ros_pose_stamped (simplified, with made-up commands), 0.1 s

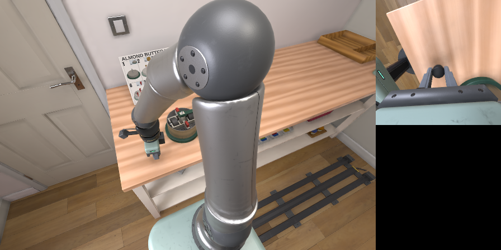R 365 105 40, 0 0 -100, 98 -20 0, 29. Camera 2 120 628, 58 -25 -77, -40 -92 0
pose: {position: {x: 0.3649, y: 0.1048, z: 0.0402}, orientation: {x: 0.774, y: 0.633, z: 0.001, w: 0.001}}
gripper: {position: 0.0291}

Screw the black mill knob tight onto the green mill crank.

pose: {position: {x: 0.3684, y: 0.0979, z: 0.0732}, orientation: {x: 0.731, y: 0.682, z: 0.001, w: 0.001}}
gripper: {position: 0.0192}
